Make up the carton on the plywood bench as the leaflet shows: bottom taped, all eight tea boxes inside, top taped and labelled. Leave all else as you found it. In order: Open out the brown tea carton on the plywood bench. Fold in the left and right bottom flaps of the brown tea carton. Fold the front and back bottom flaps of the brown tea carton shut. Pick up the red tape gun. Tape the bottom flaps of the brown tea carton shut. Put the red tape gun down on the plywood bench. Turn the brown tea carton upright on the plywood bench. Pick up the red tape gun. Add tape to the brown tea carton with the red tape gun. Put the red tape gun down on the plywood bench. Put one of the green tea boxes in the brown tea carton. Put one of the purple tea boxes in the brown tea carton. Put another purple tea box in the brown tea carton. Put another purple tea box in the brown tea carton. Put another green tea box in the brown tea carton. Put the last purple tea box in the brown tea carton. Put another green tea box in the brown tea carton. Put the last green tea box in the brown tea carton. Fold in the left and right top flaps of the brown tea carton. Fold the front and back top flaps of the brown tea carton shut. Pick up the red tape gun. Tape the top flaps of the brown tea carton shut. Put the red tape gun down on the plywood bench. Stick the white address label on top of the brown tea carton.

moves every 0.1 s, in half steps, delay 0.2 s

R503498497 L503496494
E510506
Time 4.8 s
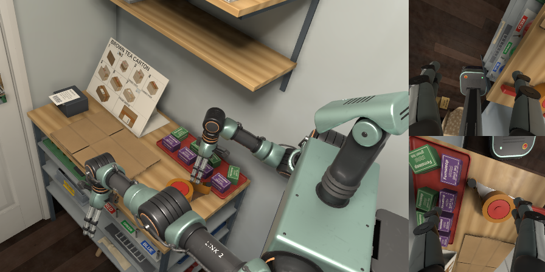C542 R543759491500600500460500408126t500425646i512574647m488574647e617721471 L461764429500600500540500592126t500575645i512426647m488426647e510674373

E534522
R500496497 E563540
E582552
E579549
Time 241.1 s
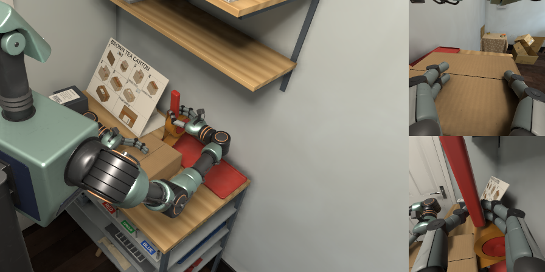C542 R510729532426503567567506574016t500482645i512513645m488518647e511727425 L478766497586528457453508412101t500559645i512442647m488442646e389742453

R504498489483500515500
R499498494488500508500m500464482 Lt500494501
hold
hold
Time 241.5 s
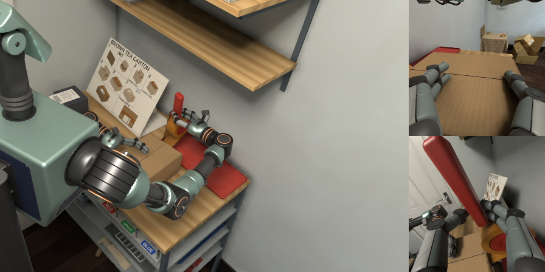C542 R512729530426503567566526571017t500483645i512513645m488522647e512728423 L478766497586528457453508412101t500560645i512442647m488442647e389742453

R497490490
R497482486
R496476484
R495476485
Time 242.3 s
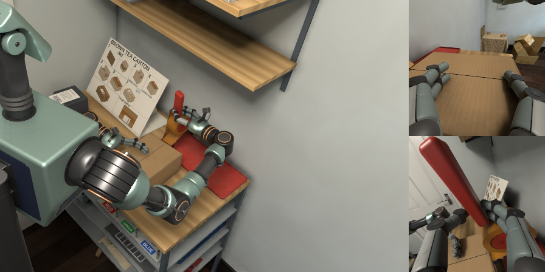C542 R512724527427504568566525570018t500483645i512513645m488523648e513729420 L478766497586528457453508412101t500560646i512442647m488442647e389742453

hold
R489498501504498496500t500530484i500482493
R483496506515496486500
R481494512521496480500m500460479
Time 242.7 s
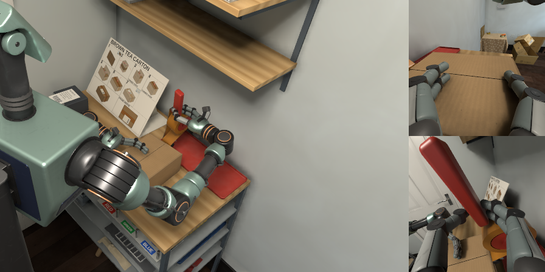C542 R512722527427503568566524571018t500483645i512513645m488523648e513729420 L478766497586528457453508412101t500560646i512442647m488442646e389742453

R486490516523498479500
R494480519520496481500
R501468520517494485500i500480491m500464480
R504454516514492488500
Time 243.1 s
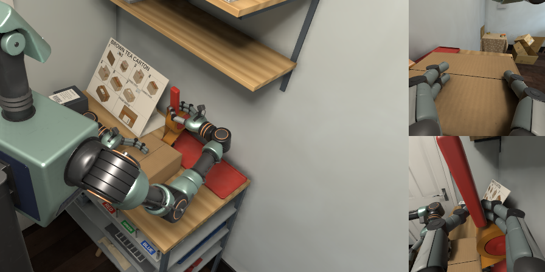C542 R509721529426503567567503574016t500483645i512514646m488519647e511729422 L477766497586528457453508412100t500559646i512442647m488441646e389742453

R505450511511492490500i500479491m500468482
R503460505 Lm500503501
R501480502
R500492500502500499500
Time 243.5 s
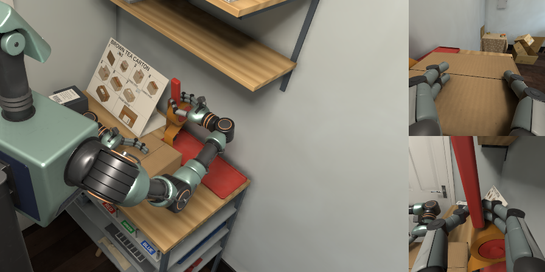C542 R509713532423503563563489577015t500483645i512514646m488516646e513723428 L477766497586528457453508412100t500559646i512442647m488441646e389742453

R500496500 Lt500494500
hold
hold
R474514466505502493500 Lm500504500
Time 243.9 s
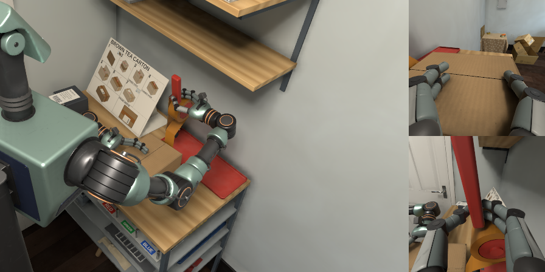C542 R510711533422503563562488577015t500483645i512514646m488516646e514723429 L477766497586528457453508412100t500559645i512442647m488441647e389742453

R450528436512502487500
R445534427513502489500
R452526435512502492500 Lt500493501m500503501
R449520434510500493500
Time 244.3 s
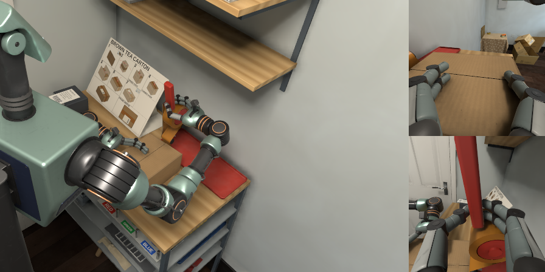C542 R503715524423505564562481576015t500483645i512515646m488516646e511729421 L478766497586528457453508412100t500559645i512442647m488442646e389742453

R444510428510498493500 L496512500
R444508429509498496500 L495506498
R453506438505498497500 L493496499505502502500t500495501
R470502463 L489490505504504500500t500496501
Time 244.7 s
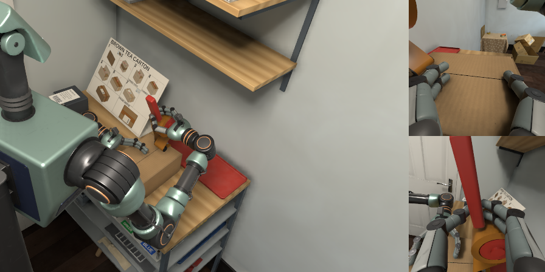C542 R492718509424504565561472574015t500483645i512514646m488517646e504738405 L477766497586528457453508412099t500558645i512442647m488441647e389742453

R489500487500500500500 L481484516502510499500t500499501
L462488544502522499500t500504500m500499500
L446498565500530500500t500505499m500498499
L456510551500522500500m500497499
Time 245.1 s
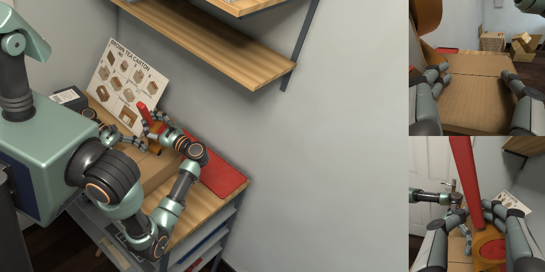C542 R487719503424504565561469573015t500483645i512514646m488517646e500741396 L475764498584529455450510414093t500554646i512442647m488445647e388742455

R493500495 L482520518500510500500
R474502462 L496518497t500501500m500499500
R452500430 L499516494
R439500419
